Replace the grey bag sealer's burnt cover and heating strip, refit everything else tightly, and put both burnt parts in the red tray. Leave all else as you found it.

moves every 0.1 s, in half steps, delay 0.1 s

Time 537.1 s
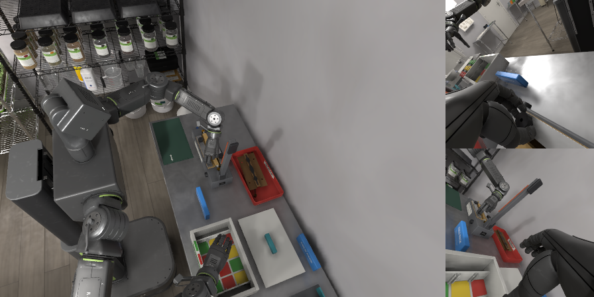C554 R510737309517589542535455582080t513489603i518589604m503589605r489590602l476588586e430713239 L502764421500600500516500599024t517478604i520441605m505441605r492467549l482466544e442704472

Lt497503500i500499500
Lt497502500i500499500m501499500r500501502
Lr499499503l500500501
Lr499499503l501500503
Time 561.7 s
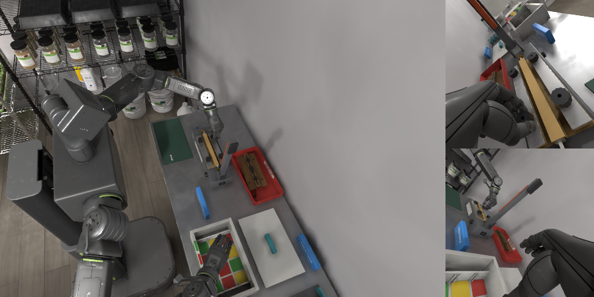C554 R510737309517589541535455582080t513489603i518589604m503589605r489590602l476588586e430713239 L507764455499600501461499592013t521472604i520444606m504449605r492465547l482465543e429702481

Lt488479491i497519493m501509495r500499500
Lt487480492
Lt486481492m501508496
hold
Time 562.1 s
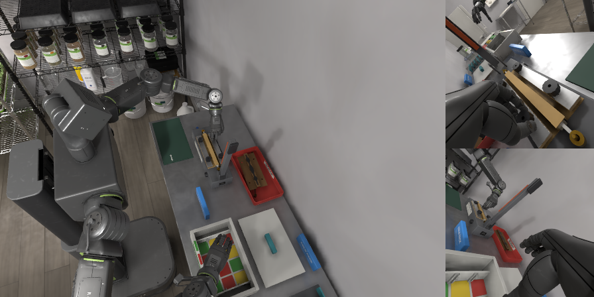C554 R510737309517589541535455582080t513489603i518589604m503589605r489590602l476588586e430713239 L507764455500600499487501599013t521473604i520444606m504449605r492464547l482465543e435704478

Lt488480492i498517494
L493498499t494491497i499508498m501504498
Lt501500500i500499500m501500500
Lt501501500m501499500
Lt500502500i500498500m501498500
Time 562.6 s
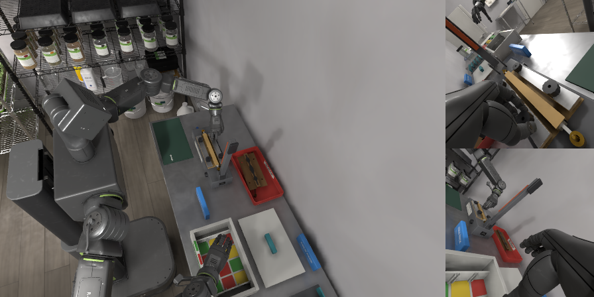C554 R510737309517589541535455582080t513489603i518589604m503589605r489590602l476588586e430713239 L507764455500600500487501599015t522474604i521443606m503449605r492464547l482465543e435704478

L491500498t499502500i500498500m500497500
Lt499503500i500497500m500496500
Lt496507501i499495500m501491500r500500502l500501503
L496498502t494506500i499497499m501491499r500500503
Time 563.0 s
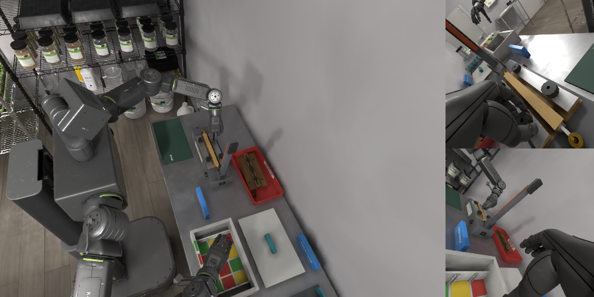C554 R510737309517589542535455582080t513489603i518589604m503589605r489590602l476588586e430713239 L506764454500600500487500599022t521477604i521440606m503445605r492464547l482465543e434704478

Lt493504500m502494499r500501503l501502503
Lt495502500i500501500m501499500r500502505l500501504
hold
Lr500501504
